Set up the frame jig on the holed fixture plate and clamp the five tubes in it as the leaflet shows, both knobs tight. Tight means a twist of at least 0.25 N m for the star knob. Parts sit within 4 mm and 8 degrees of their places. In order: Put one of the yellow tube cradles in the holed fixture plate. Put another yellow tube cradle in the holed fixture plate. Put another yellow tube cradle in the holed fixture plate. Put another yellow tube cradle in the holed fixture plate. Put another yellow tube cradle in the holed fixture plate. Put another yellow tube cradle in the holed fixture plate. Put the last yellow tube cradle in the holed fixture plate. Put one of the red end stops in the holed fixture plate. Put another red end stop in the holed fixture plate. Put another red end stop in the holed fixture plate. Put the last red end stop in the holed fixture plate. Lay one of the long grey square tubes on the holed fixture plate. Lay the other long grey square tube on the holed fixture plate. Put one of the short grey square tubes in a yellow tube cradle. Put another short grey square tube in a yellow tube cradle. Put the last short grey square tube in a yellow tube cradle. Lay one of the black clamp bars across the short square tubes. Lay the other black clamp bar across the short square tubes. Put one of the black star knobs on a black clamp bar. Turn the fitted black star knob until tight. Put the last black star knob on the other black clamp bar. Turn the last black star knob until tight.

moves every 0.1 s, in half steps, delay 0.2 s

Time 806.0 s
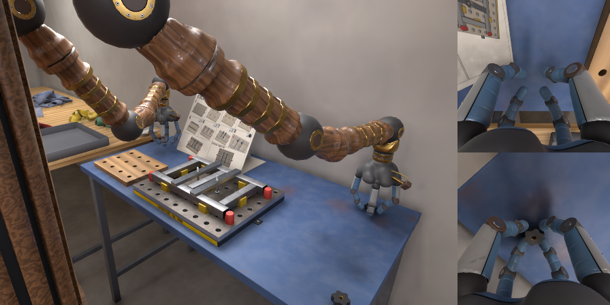C523 R626642474500600500411500546035t500472679i528500680m500527680r473500680e541556413 L425633604500600500505500400042t500531679i531500679m500470679r469500679e413580501

R498490499m500485493r515500493
R495484497
R495486497i485501493
hold
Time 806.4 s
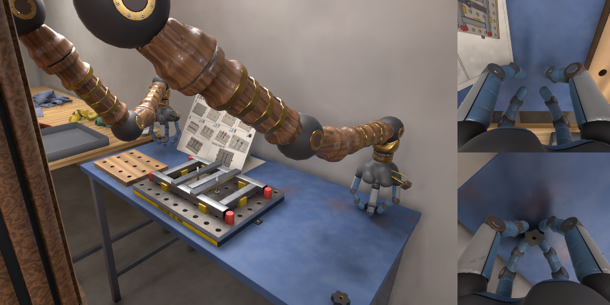C523 R626642474500600500411500546033t500473678i527499679m500526678r474500679e541556413 L425633604500600500505500400042t500531679i531500679m500470679r469500679e413580501

hold
hold
R498494499
R497486497e507476511 L498490499e503486505
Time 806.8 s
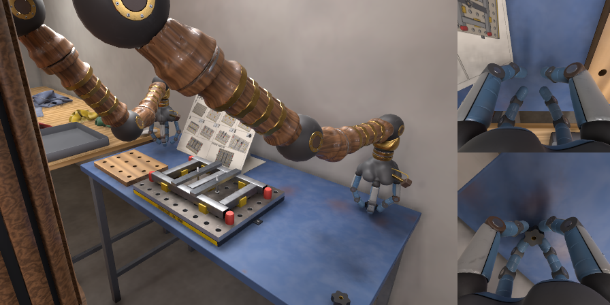C523 R625640474500600500411500546033t500473678i527499679m500526678r474500679e540556413 L425633604500600500505500400042t500531679i531500679m500470679r469500679e413580501

R497474497e507462511 L498476499e503472505
R498462499e508448508 L499462498e503460505
R497454497e508444508 L499454496e504454507
R497444497e506444507 L499446498e504452507
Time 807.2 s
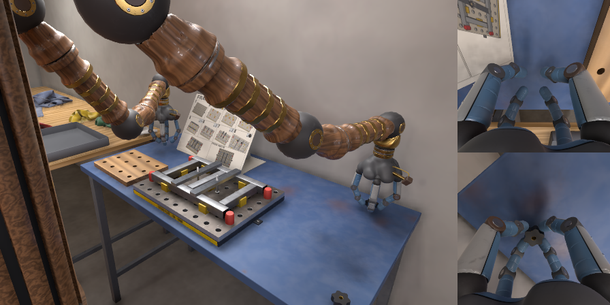C523 R625637474500600500411500546033t500473678i527499679m500526678r474500679e540554413 L425630604500600500505500400042t500531679i531500679m500470679r469500679e413577501

R496446499e506444509 L498448499e504452509
R498454499e508442508 L498456499e504452507
R497456497e508442508 L499458498e502454508
R497456497e508444508 L499456498e502454508
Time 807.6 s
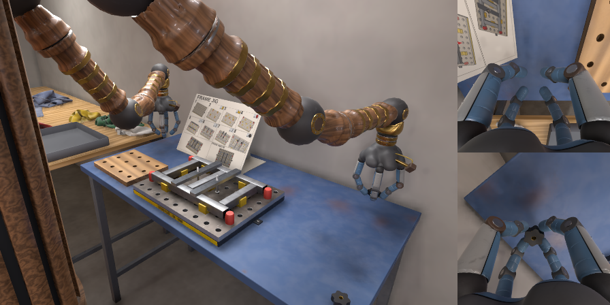C523 R625626474500600500411500546033t500473678i527499679m500526678r474500679e540545413 L425619604500600500505500400042t500531679i531500679m500470679r469500679e414568502

R498458499e506444509 L498458499e504454507
R497458497e507444511 L498460499e504454507
R495456497e506444509 L499458498e502454508
R496454499e508444508 L498456499e502454508
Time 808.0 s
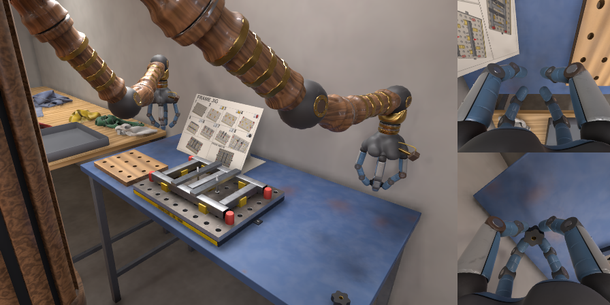C523 R626616474500600500411500546033t500473678i527499679m500526678r474500679e540533413 L425609604500600500505500400042t500531679i531500679m500470679r469500679e414556502

R498456499e509444510 L498458499e504454507
R497458497e509444510 L498460499e504454507
R497462497e509442510 L499464498e502454506
R497472497e509442512 L499472498e501458504
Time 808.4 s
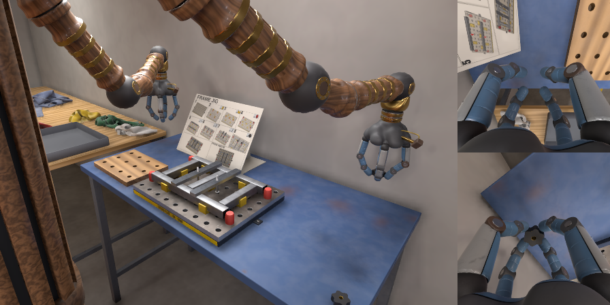C523 R626608474500600500411500546033t500473678i527499679m500526678r474500679e540526413 L425601604500600500505500400042t500531679i531500679m500470679r469500679e414549502

R498486499 L497486497
hold
hold
R497494497
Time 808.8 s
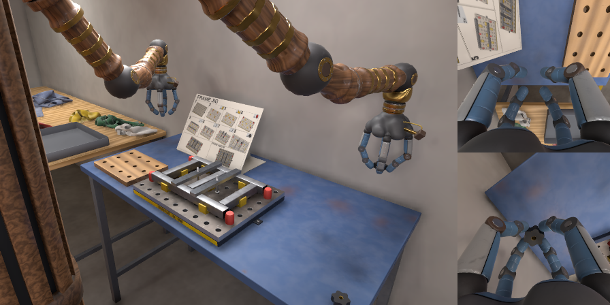C523 R626602474500600500411500546033t500473678i527499679m500526678r474500679e540518413 L425595604500600500505500400042t500531679i531500679m500470679r469500679e413542501

hold
R495496497t500510495m500486494r514499493
R484496500500496500500
R464498505500490500500
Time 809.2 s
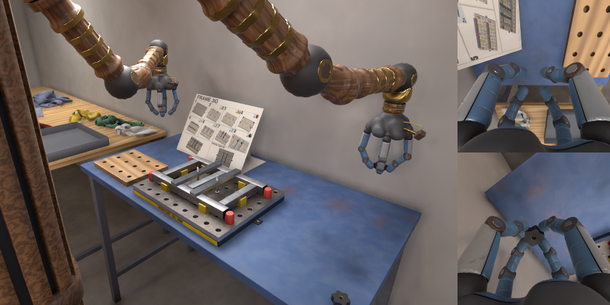C523 R626602474500600500411500546033t500473678i527500679m500526678r474500679e540519413 L425595604500600500505500400042t500531679i531500679m500470679r469500679e413542501

R438502510500484500500
R415504514500478500500
R399506518500474500500
R392506522500472500500
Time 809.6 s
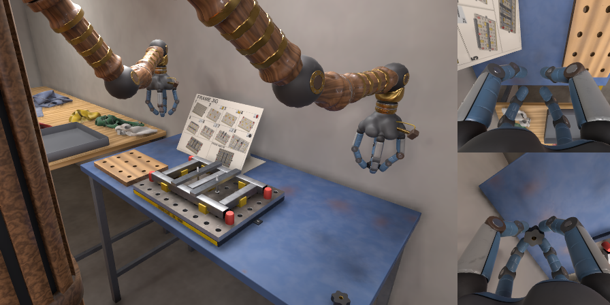C523 R618603475500600500408500540033t500473678i527500679m500526679r474500679e535526411 L425595604500600500505500400042t500531679i531500679m500470679r469500679e413542501

R388506523499470502500
R388508521499470502500
R390508520501470502500
R390508520501470502500
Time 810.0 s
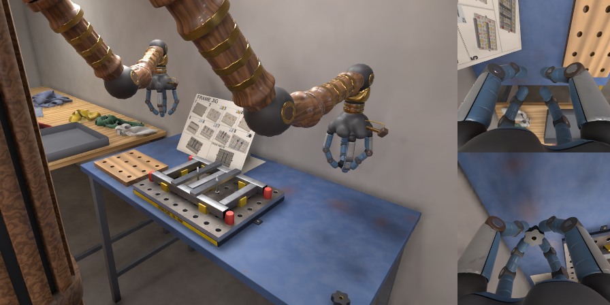C523 R595604480501600500402501519033t500473678i527500679m500526679r474500679e520540406 L424595604500600500505500400042t500531679i531500679m500470679r469500679e413542501

R390506522499470502500
R390506520499470502500
R391506520501470502500
R391508520501470502500
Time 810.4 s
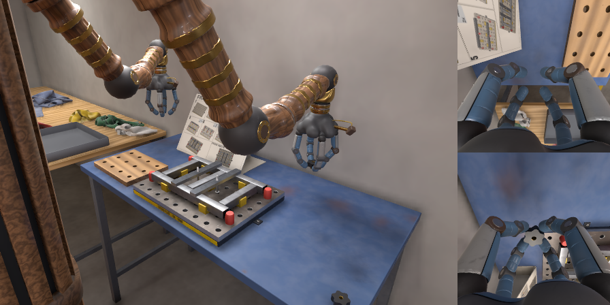C523 R571606485501600500400501497033t500473678i527500679m500526679r474500679e507549402 L425595604500600500505500400042t500531679i531500679m500470679r469500679e413542501

R390508522499470502500
R391506520498470501500
R391506520500470500500
R391506520501470502500
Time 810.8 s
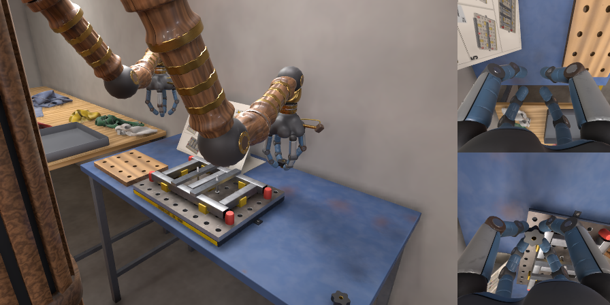C523 R543608491501600500404501471033t500473678i527500679m500526679r474500679e494555398 L424595604500600500505500400042t500531679i531500679m500470679r469500679e413542501

R391506518501470502500
R393506519501472502500
R391508520501470502500
R391506520501470502500
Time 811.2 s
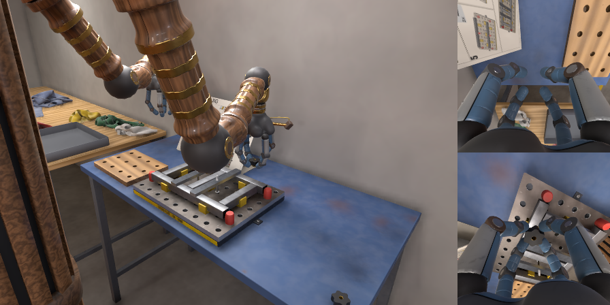C523 R522609495501600500412501452033t500473678i527500679m500526679r474500679e488557397 L424595604500600500505500400042t500531679i531500679m500470679r469500679e413542501

R393506519501472502500
R393506519501470502500
R397506516500472500500
R405504516500474500500
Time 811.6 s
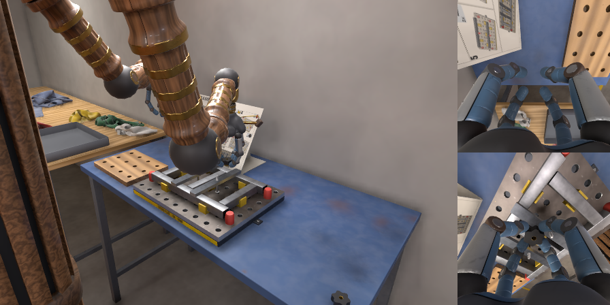C523 R498611500500600500426500433033t500473678i527500679m500526679r474500679e483558398 L424595604500600500505500400042t500531679i531500679m500470679r469500679e413542501

R425504513501478502500
R446502508501486502500
R472500503502492501500
R489498499
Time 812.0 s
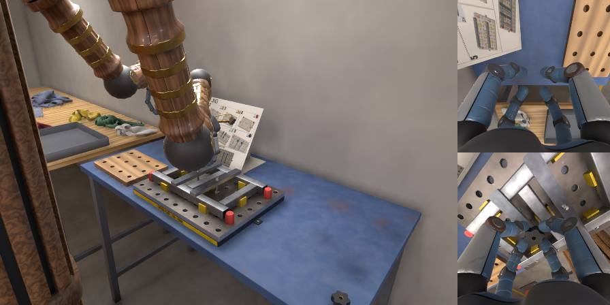C523 R477612504501600499441500420033t500473678i527500679m500526679r474500679e480557401 L424595604500600500505500400042t500531679i531500679m500470679r469500679e413542501

R499498496501500502500
hold
R501498498
hold
